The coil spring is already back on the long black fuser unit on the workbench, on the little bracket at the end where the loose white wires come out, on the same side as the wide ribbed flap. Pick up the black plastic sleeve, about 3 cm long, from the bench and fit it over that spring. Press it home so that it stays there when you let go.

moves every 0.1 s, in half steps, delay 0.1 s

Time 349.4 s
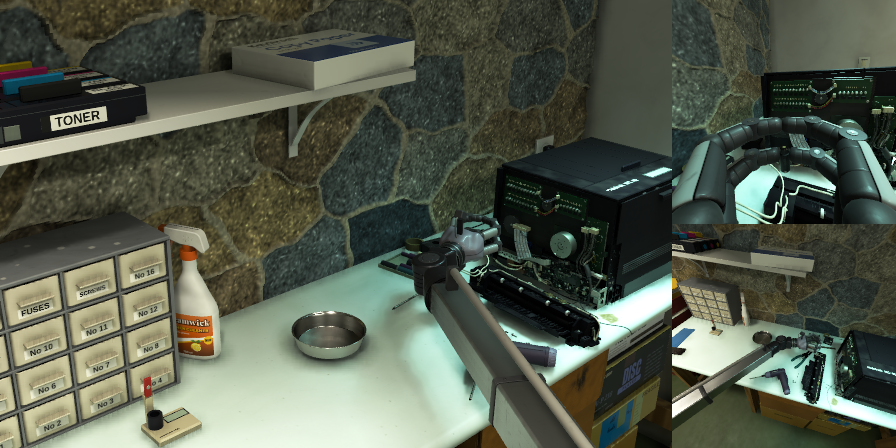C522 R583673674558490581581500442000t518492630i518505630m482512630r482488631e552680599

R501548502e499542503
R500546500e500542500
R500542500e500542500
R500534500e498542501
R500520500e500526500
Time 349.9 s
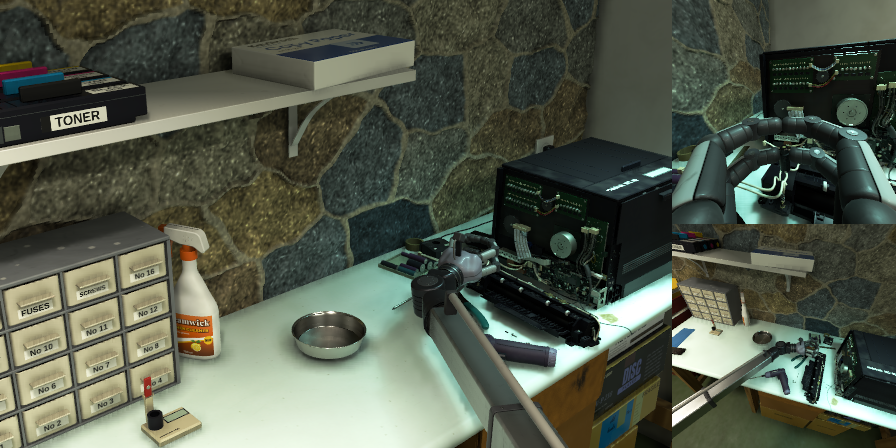C522 R583685674558489581581500442000t518492630i518505630m482512630r482488631e552692600

Re500508500
R500500500
hold
hold
R502506499498502501500
R504512500496502502500
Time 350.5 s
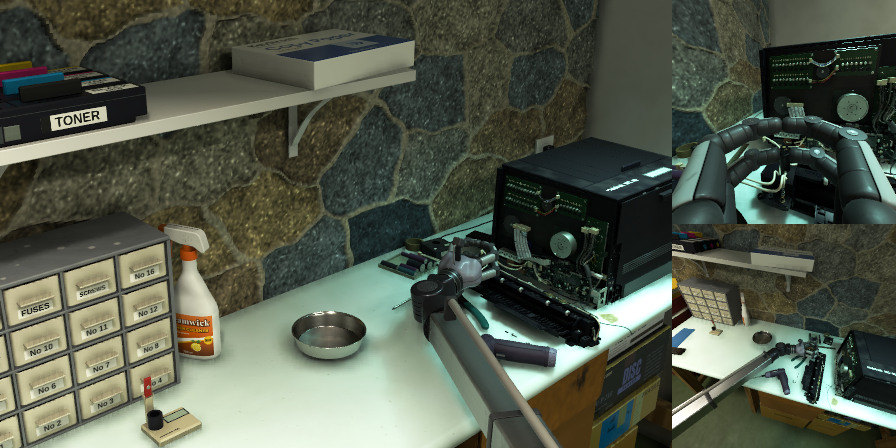C522 R584686674558489581581500441000t518492630i518505630m482512630r482488631e552693600

R504516500494500505500
R507520501492500506500
R505520502492500506500
R504522503494500505500
R500516504495500503500
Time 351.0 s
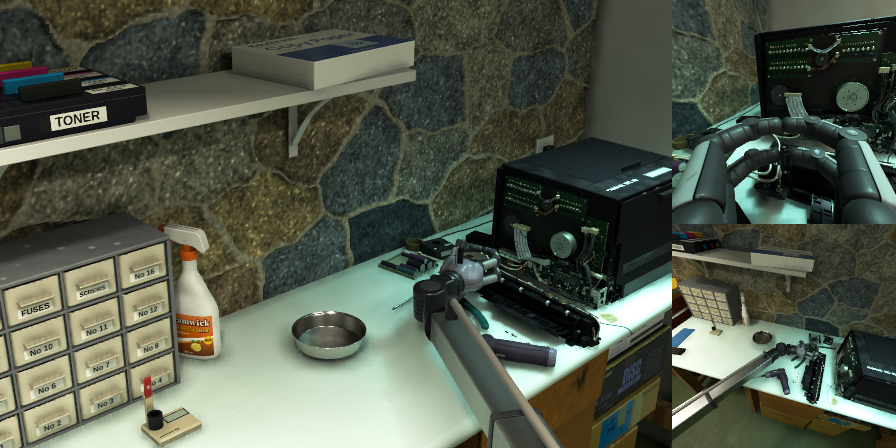C522 R585691674559497581581500441000t518492630i518505630m482512630r482488631e553693600

R498510505495500503500
R495506507
R495504507
R494504510
R496502509
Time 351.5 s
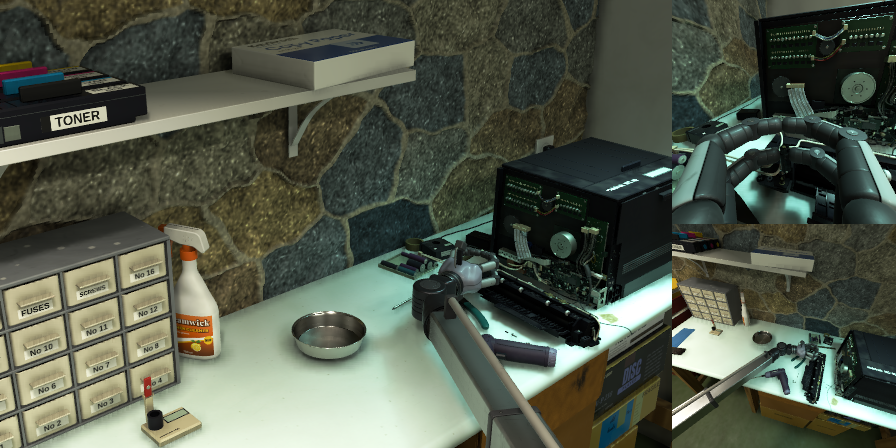C522 R584693676559500581581500441000t518492630i518505630m482512630r482488631e552693602

R496500505
hold
R502500499
R504500498
hold
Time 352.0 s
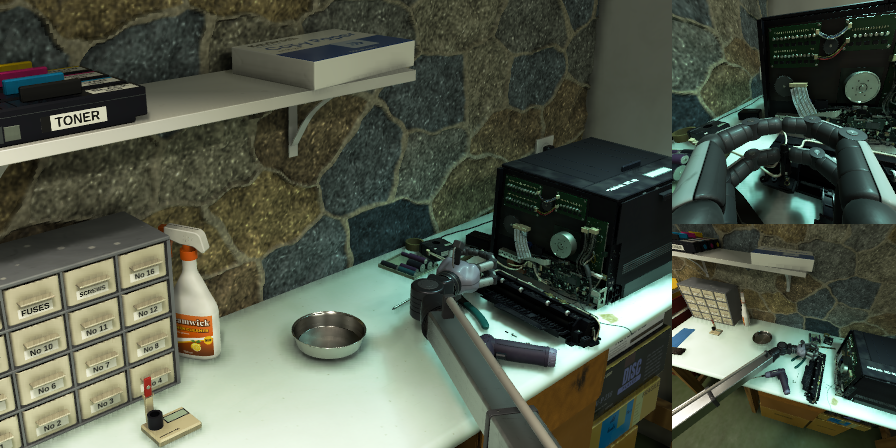C522 R584693677559500581581500441000t518492630i518505630m482512630r482488631e552693602

hold
hold
hold
R500502500498500501500
R500506500496500502500
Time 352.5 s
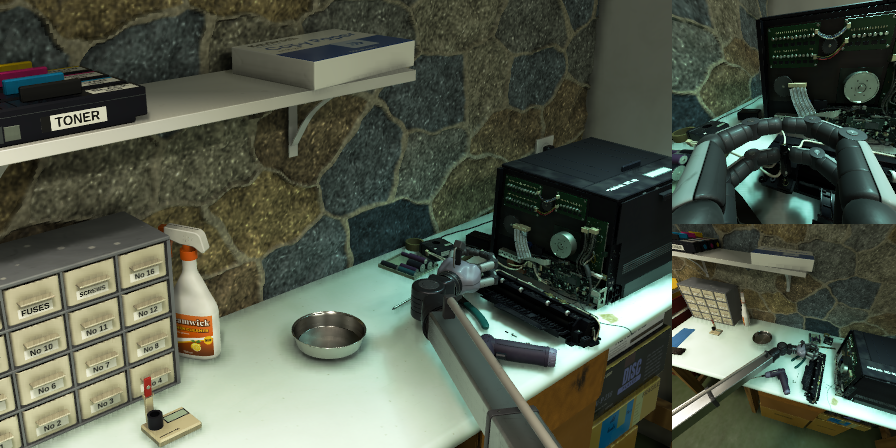C522 R584693676559500581581500441000t518492630i518505630m482512630r482488631e552693602

R503506501
R501506502497500504500
R500504500
R497502499t500502499i500496498m500496498r500504498
R496502497
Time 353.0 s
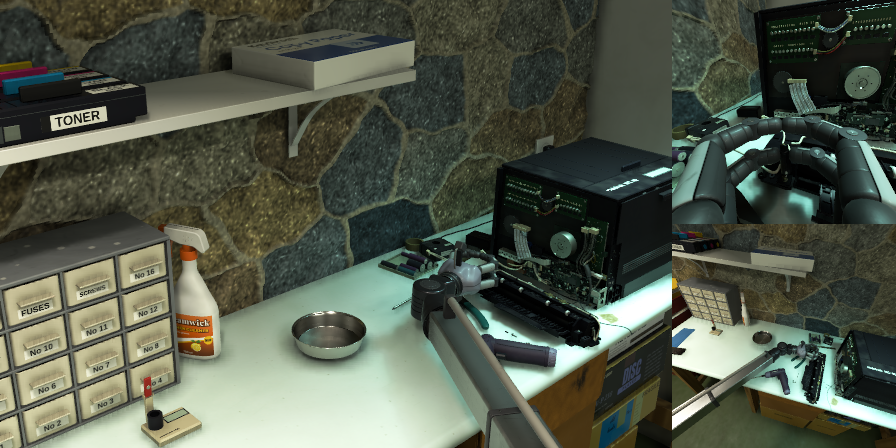C522 R584694676559503581581500441000t518492630i518505630m482512630r482488631e552693602

hold
R498500496
R497500495
R495500496
R495500496
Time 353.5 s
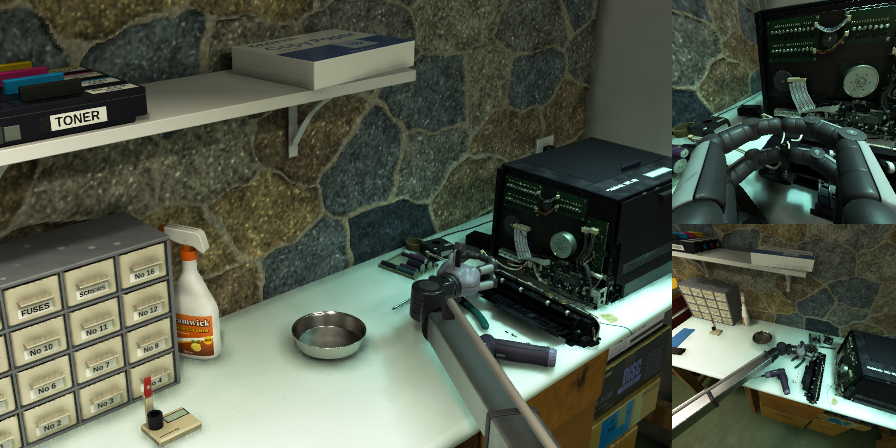C522 R583695675559503581581500441000t518492630i518504630m482512630r482489630e551693601

R495500496
R498500496
R499500498i500498499m500497499r500502499
R499498498
R499496498501500497500
